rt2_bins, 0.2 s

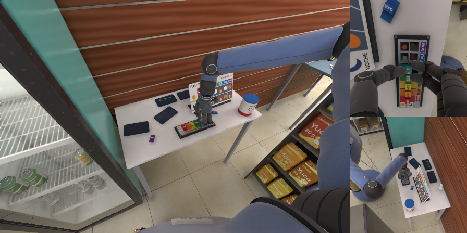R 648 -293 33, 0 0 -100, -99 -16 0, 9, tips 0 -17 158, 15 15 160, -15 15 160. Base. Camera 133 -24 685, 66 -14 -74, -21 -98 0

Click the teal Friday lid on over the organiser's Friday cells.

0 128 128 126 128 128 128 255 128 128 128 128 128 128 128 128 128 128 128 128
